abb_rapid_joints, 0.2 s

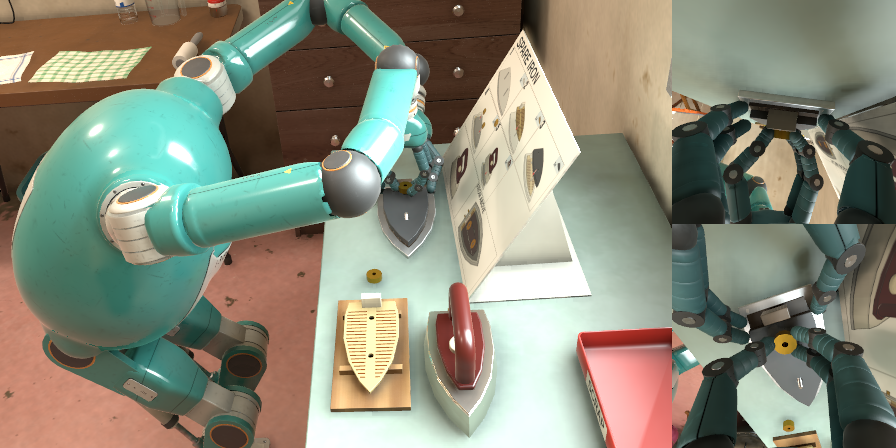R joints 131 41 -73 91 -77 96 -85, 490 17 43, 1 0 -100, 97 -25 1, 15, tips 0 -17 145, 12 15 147, -12 15 147. L joints 127 77 -97 108 -29 43 27, 492 46 23, -9 -79 -61, 99 -4 -9, 76, tips 0 47 146, 12 -47 147, -12 -46 146. Torso joints 321. Base. Camera 491 -1167 830, -9 80 -59, 99 4 -9
T_ROB_R: MoveAbsJ [131.2,40.8,-73.3,91.2,-76.8,95.8,-85.0], vmax, fine, tool0;
T_ROB_R: g_MoveTo 15.3;
T_ROB_R: Set_thumb [0.0,-17.4,145.4];
T_ROB_R: Set_index [11.5,15.5,146.6];
T_ROB_R: Set_middle [-11.5,14.7,146.9];
T_ROB_L: MoveAbsJ [126.8,76.8,-97.1,107.6,-28.8,43.1,27.4], vmax, fine, tool0;
T_ROB_L: g_MoveTo 76.4;
T_ROB_L: Set_thumb [0.0,47.3,145.5];
T_ROB_L: Set_index [11.5,-46.8,146.8];
T_ROB_L: Set_middle [-11.5,-45.5,146.4];
Set_torso [321.2];
Set_base [0.0,0.0,0.0];

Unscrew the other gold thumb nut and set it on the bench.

T_ROB_R: MoveAbsJ [130.4,40.4,-71.6,90.4,-77.3,97.3,-101.3], vmax, fine, tool0;
T_ROB_R: g_MoveTo 0.3;
T_ROB_R: Set_thumb [0.0,-7.2,141.8];
T_ROB_R: Set_index [11.5,9.0,144.4];
T_ROB_R: Set_middle [-11.5,7.7,144.6];
T_ROB_L: MoveAbsJ [126.3,76.6,-97.4,107.6,-29.3,42.8,27.0], vmax, fine, tool0;
T_ROB_L: g_MoveTo 61.4;
T_ROB_L: Set_thumb [0.0,23.2,142.5];
T_ROB_L: Set_index [11.5,-6.8,137.8];
T_ROB_L: Set_middle [-11.5,-45.9,146.4];
